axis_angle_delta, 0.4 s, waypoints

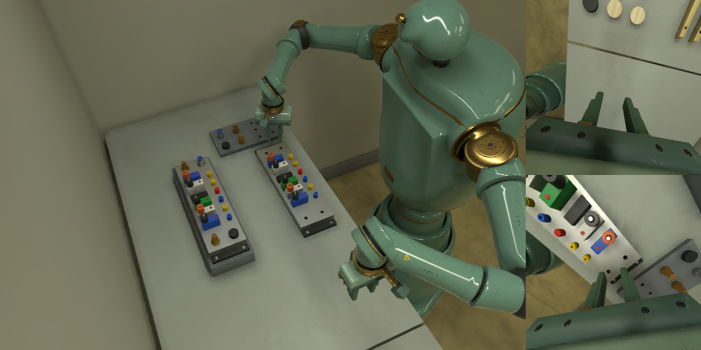R 440 -254 903, 0 0 -100, 92 -38 0, 26. L 424 367 983, 0 0 -100, 99 11 0, 36. Camera 722 759 1920, -15 -64 -75, -96 28 -5

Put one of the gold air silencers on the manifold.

right position: 2.1 -2.2 0.0; rotation: -0.02 0.00 1.00 25.6
left position: 0.0 0.0 0.0
